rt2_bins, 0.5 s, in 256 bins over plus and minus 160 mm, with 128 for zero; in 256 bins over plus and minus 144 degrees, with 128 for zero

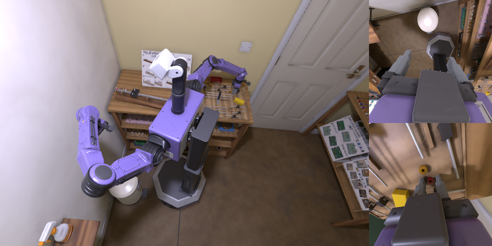R -174 -736 27, 0 0 -100, 19 -98 0, 29. L 379 250 323, 0 0 -100, 0 -100 0, 94. Base. Camera -184 538 1233, 19 -52 -83, -91 -41 6

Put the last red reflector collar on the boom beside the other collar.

0 128 128 125 128 128 128 178 128 128 128 128 128 128 0 128 128 128
